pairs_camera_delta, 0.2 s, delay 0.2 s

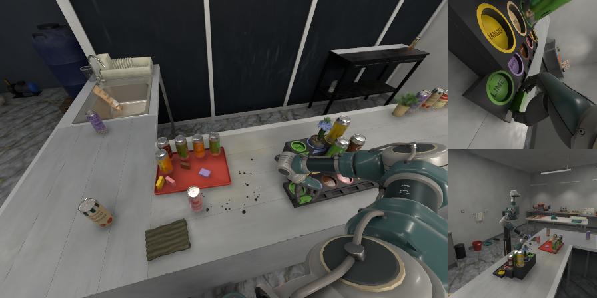R 349 211 737, 9 92 39, 97 -16 15, 45, tips 15 15 124, 23 75 125, 7 76 124, -10 43 56, -22 42 51. Base. Head -28 46. Camera 718, 0 -69 -72

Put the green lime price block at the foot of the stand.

position x=+1 y=+1 z=+1 rotation rx=+0.2 ry=+0.0 rz=+0.0 grip=-14 thumb thumb_x=+1 thumb_y=+7 thumb_z=-1 index index_x=+0 index_y=-4 index_z=-1 middle middle_x=+0 middle_y=-4 middle_z=-1 ring ring_x=+0 ring_y=-1 ring_z=+1 little little_x=+0 little_y=+0 little_z=+0 | base forward=+0 left=+0 turn_left=+0.0 | head pan=-0.1 tilt=+0.0
